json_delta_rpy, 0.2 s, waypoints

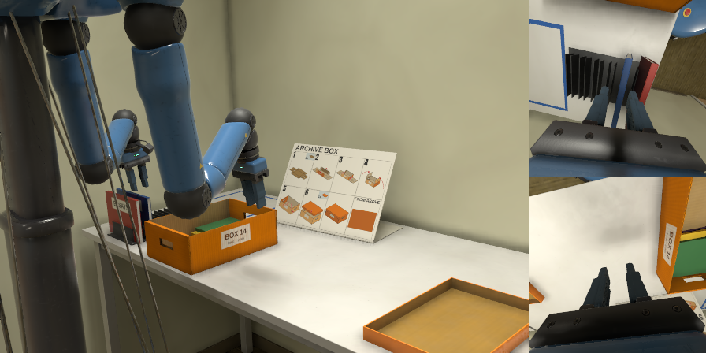R 444 -45 212, 17 0 -98, -3 100 0, 30. L 390 500 185, 13 -1 -99, -99 -2 -13, 32. Base. Camera -500 -1191 617, 63 74 -22, 75 -66 -5

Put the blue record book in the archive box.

{"right": {"position": {"x": 0.0, "y": -0.6, "z": 0.0}, "rotation": {"roll": 0.1, "pitch": 0.0, "yaw": 0.0}}, "left": {"position": {"x": -0.3, "y": -0.7, "z": 0.5}, "rotation": {"roll": 0.2, "pitch": 0.0, "yaw": 0.0}}, "base": {"forward": 0.1, "left": -0.1, "turn_left": 0.0}}
